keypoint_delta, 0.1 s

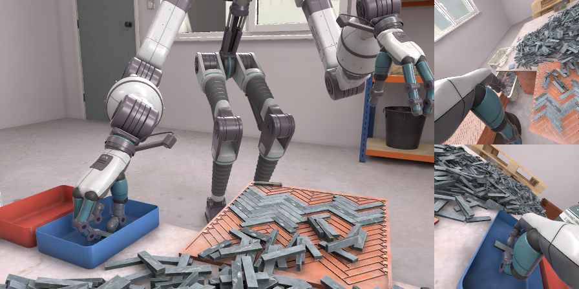R -229 351 689, -4 100 -6, -52 -7 -85, 6, tips 24 38 134, 26 75 136, 9 55 93. L 403 110 853, 0 100 0, -30 0 96, 119, tips 21 14 152, 30 -130 154, 6 -130 154. Camera 357, 0 23 97, 100 0 0

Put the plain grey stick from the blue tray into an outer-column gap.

R500500500497500496502500504t500502500i501494500m500500500 L500500500
